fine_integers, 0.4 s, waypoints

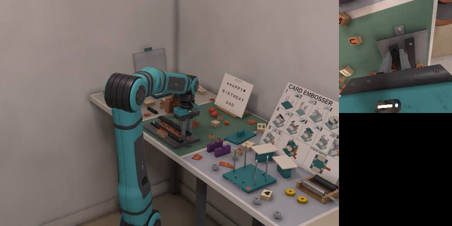R 498 68 848, 0 0 -100, -93 36 0, 22. Camera -1311 -1061 1904, 75 51 -41, 56 -83 0
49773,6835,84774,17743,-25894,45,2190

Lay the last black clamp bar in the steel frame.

49826,6776,83832,17734,-25856,18,0
